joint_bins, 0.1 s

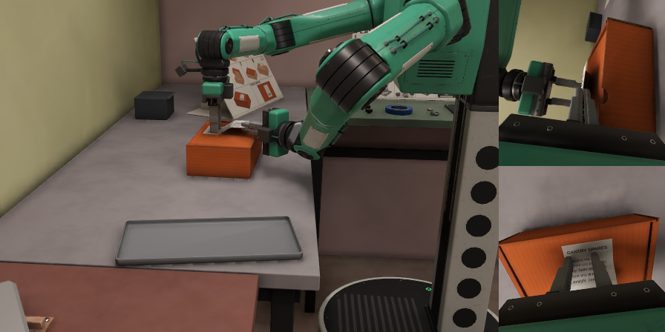R joints 75 -4 -82 71 73 -93 73, 583 146 91, 0 1 -100, 0 -100 -1, 30. L joints 71 60 -123 126 -68 -51 39, 499 160 100, 80 -60 -3, -3 2 -100, 0. Torso joints 649. Base. Camera 333 1535 465, 11 -94 -32, -99 -12 1

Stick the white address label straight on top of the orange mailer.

128 128 128 128 128 128 128 69 128 128 128 128 128 128 128 33 128 128 128 128
